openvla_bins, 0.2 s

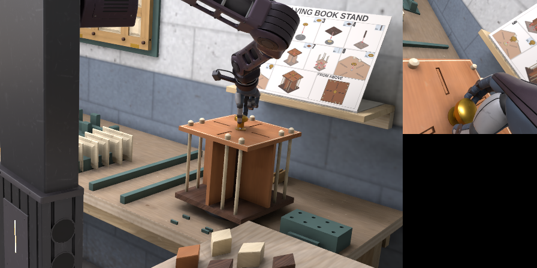R 113 -46 1714, -6 96 26, 19 -25 95, 40, tips 13 13 105, 20 66 106, 5 66 105, -9 34 48, -18 35 44. Base. Camera 696, 6 -96 -27

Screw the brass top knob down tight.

128 128 128 130 103 121 127 128 128 128 128 128 128 128 128 128 128 128 131 128 127 130 128 128 128
